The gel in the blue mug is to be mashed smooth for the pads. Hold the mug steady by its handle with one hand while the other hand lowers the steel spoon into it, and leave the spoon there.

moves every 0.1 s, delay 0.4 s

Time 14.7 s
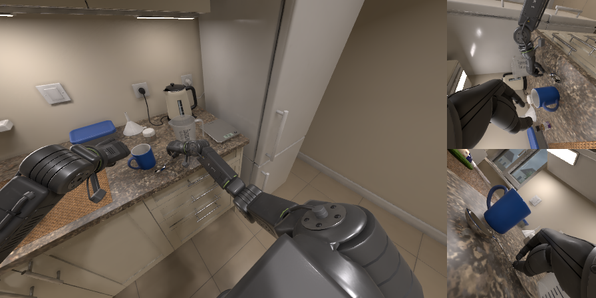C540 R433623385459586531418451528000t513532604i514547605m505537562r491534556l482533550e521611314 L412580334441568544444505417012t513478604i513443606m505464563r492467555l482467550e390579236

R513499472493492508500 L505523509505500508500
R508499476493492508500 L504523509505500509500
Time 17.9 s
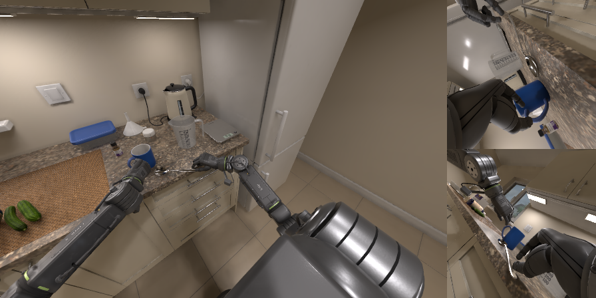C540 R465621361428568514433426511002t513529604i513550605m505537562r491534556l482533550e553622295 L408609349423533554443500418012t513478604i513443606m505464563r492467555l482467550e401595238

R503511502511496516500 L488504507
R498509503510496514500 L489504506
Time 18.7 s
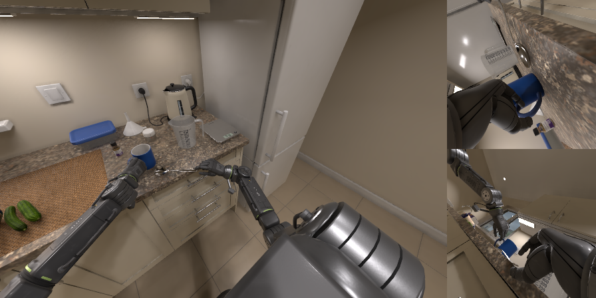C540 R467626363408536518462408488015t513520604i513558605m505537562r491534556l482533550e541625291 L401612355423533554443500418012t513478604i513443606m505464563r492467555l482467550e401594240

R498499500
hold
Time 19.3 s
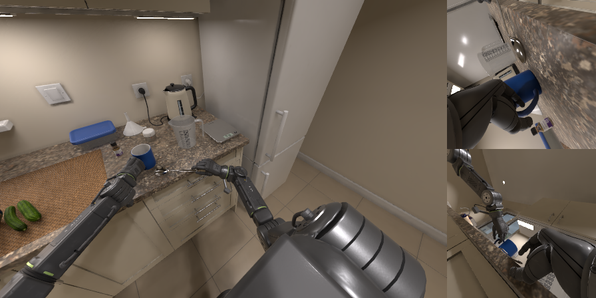C540 R463627364407533518464408486015t513520604i513558605m505537562r491534556l482533550e537625294 L398613356423533554443500418012t513478604i513443606m505464563r492467555l482467550e402593241

Rt500505500i500496500 Lt500496500i501506499
Rt500504500i500496500 Lt500497500i500506499
Rt500504500i500496500 Lt500497500i500505500
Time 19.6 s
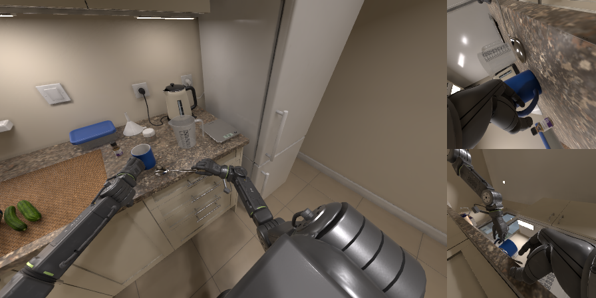C540 R463627364407533518464408486015t513520604i513558605m505537562r491534556l482533550e537625294 L398613356423533554443500418012t513478604i513443606m505464563r492467555l482467550e402593241

Rt500504500i500496500 Lt500497500i500499500
Rt500504500i500495500 Lt500496500i500498500
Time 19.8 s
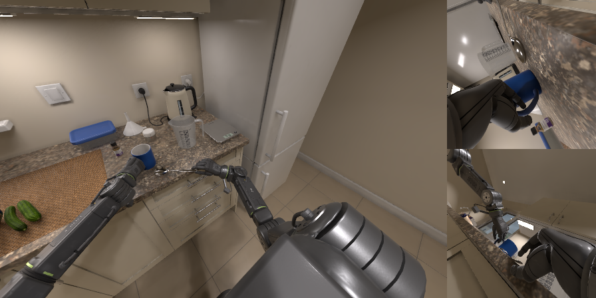C540 R463627364407533518464408486009t513524604i513555605m505536562r491534556l482533550e537625294 L398613356423533554443500418007t513475604i513448606m505464563r492467555l482467550e402593241

Rt500504500i501495500 Lt500496500
Rt500504500i501495500 Lt500496500
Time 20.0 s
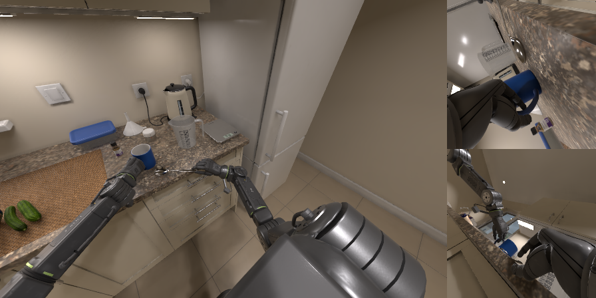C540 R463627364407533518464408486006t513526604i513553605m505537562r491534556l482533550e537625294 L398613356423533554443500418004t513473604i513450605m505464563r492467555l482467550e402593241

Rt500504500i501495500 Lt500499500i500501500
Rt500505500i501495500 Lt500497499i501505499m500500499
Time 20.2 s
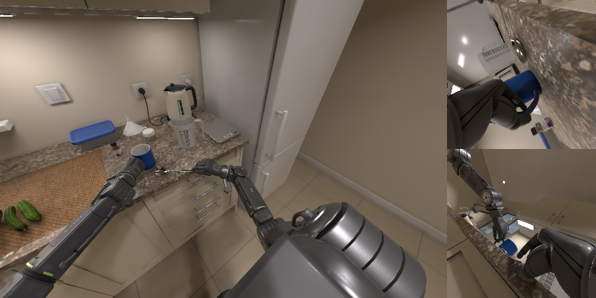C540 R463627364407533518464408486003t513529604i513551605m505537562r491534556l482533550e537625294 L398613356423533554443500418002t513471604i513450605m505464563r492467555l482467550e402593241

Rt500503499i500496499 Lt500492497i501510497m500500497r500500498l500500498
Rt501508497i501492497m500500498r500500498l500500498 Lt501489496i502512496
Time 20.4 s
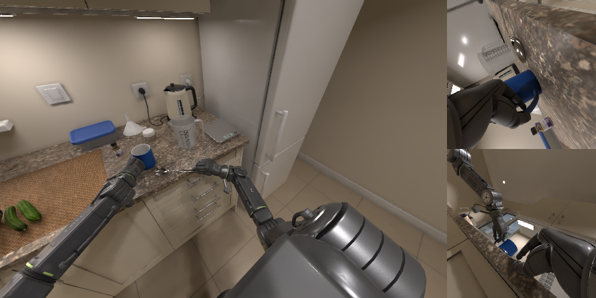C540 R463627364407533518464408486000t513531604i514548605m505537562r491534556l482533550e537625294 L398613356423533554443500418000t513469604i513449605m505464563r492467555l482467550e402593241

Rt501512495i502488495m500500497l501500498 Lm500500497r500500497
Ri502489495r500500497 Lt501489496i502511496m500500497l501500498
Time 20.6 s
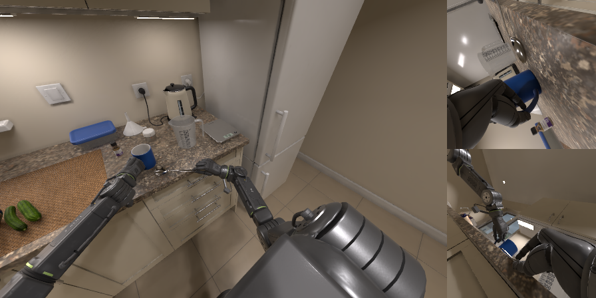C540 R463627364407533518464408486000t513532605i514546606m505537562r491534556l482533550e537625294 L398613356423533554443500418000t513469605i513449606m505464563r492467555l482467550e402593241

R500498498t501513495i502488495m500500497l501501498 Lr500500498
Rr500500498 Lm500500497r500500498l501500498
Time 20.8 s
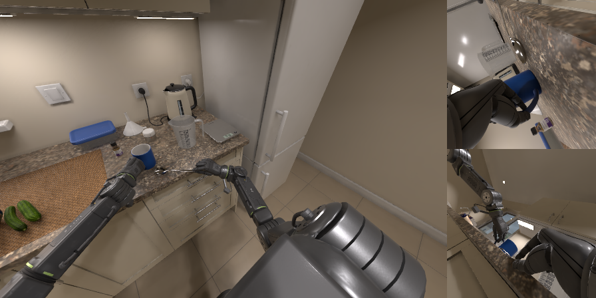C540 R463627364407533518464408486000t513532605i514545606m505537562r491534556l482533550e537625294 L398613356423533554443500418000t513468604i513451605m505463561r492467554l482467549e402593241

Rm500500497r500500498l500500498 Lr500500498l500500498
hold
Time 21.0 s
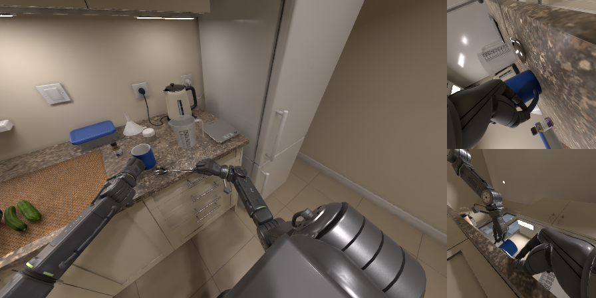C540 R463627364407533518464408486000t513533604i514544606m505537560r491534554l482533548e537625294 L398613356423533554443500418000t513467604i514451605m505463559r492467553l482467548e402593241

Rm500500497r500500498l500500498 Lm500500498r500500498l500500498
hold
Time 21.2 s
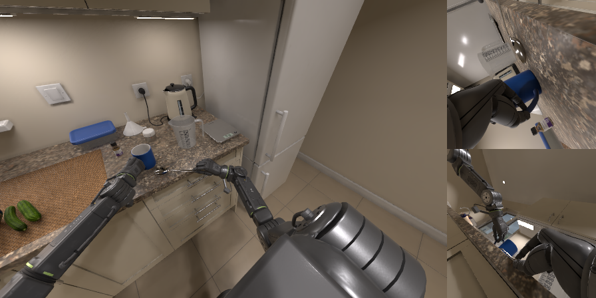C540 R463627364407533518464408486000t513533604i514544605m505537559r491534553l482533547e537625294 L398613356423533554443500418000t513467604i514451605m505463558r492467552l483467547e402593241

Rm500500498r500500498l500501498
Lm500499498r500499499l500499499
Rm500501498r500501498
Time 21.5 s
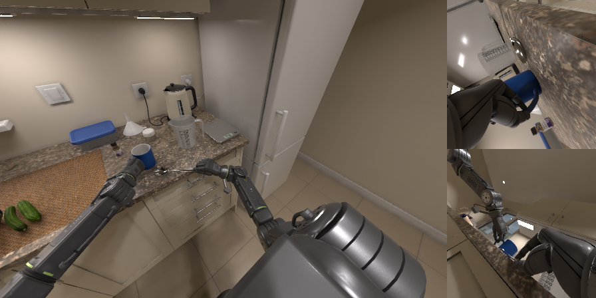C540 R463627364407533518464408486000t513533604i515545605m505537556r492533551l482533546e537625294 L398613356423533554443500418000t513467604i514451605m505463556r492467550l482467545e402593241

R499496499
R499491499
R498481499 Lr500499499l500499499
R497469499501500499500r500501499l500501499e503499502
R496457500501500497500e506498505
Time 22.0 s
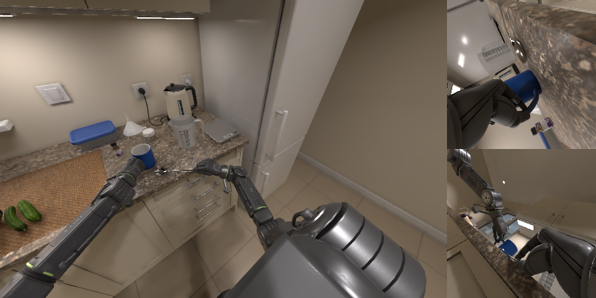C540 R463627364407533518464408486000t513533604i515545605m505537554r492534549l482534544e537625294 L398613356423533554443500418000t513467604i514451605m506462553r492466548l482466543e402593241

R495446500501500494500e510495511
R494439500501500492500e514491518 Lr499499499
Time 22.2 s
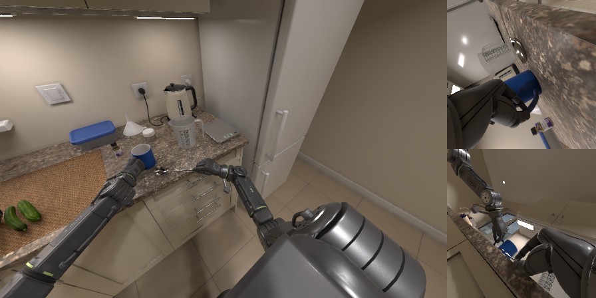C540 R463626364407533518464408486000t513533604i515544605m505538553r492534548l482534544e537625294 L398613356423533554443500418000t513467604i514451605m506462553r492466548l482466543e402593241

R494435500501501492500e515486525
R493434501501501492500e514481531
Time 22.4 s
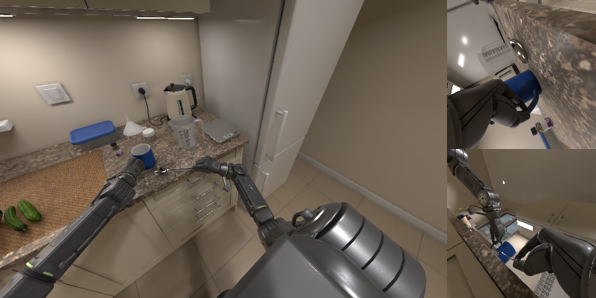C540 R463622364407533518464408486000t513534604i515544605m505538553r492535548l482535543e538625294 L398613356423533554443500418000t513467604i514451605m506462553r492465548l482465543e402593241

R492435501501501491500t503510497r500501500e512477537
R490435501500500491500e509471541
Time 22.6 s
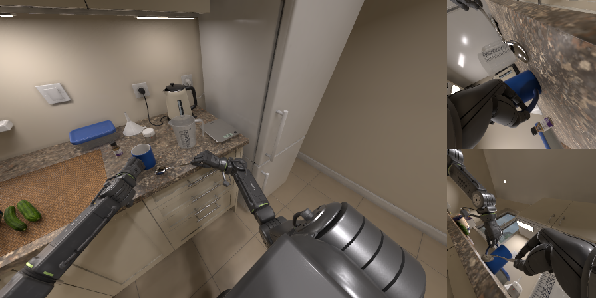C540 R462613365409536518461409485000t513534604i515544605m505538553r492535547l481535543e539624295 L398613356423533554443500418000t513467604i514451605m506462553r492465547l482465542e402593241

R489436502500500490500e505466544
R487435503500501490500e499461545
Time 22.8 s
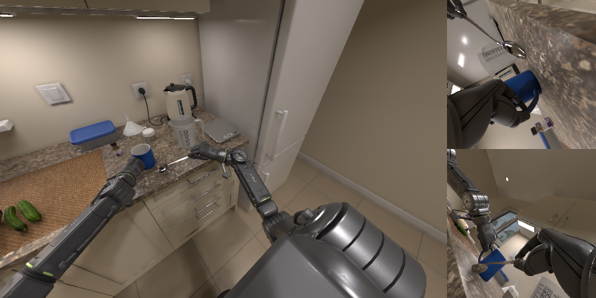C540 R461602365411541518456412485000t512535604i515545605m505538553r492535547l481535543e542622299 L398613356423533554443500418000t513467604i514451605m506462553r491465547l482465542e402593241

R484437504499501489500e491456546
R478441506499502488500e482452544
